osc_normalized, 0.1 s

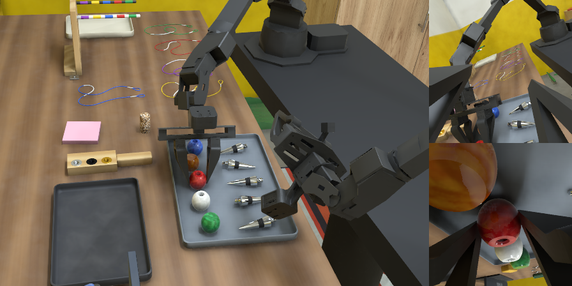R 451 25 26, 8 53 -84, -99 13 -1, 34. L 322 118 196, -1 -100 1, -77 0 -64, 52. Camera 699 801 694, -27 -77 -58, -95 30 6

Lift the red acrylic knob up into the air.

[-0.005, -0.003, 0.001, -0.006, 0.007, 0.004, 0.12, 0.000, 0.000, 0.000, 0.000, 0.000, 0.000, -0.58]
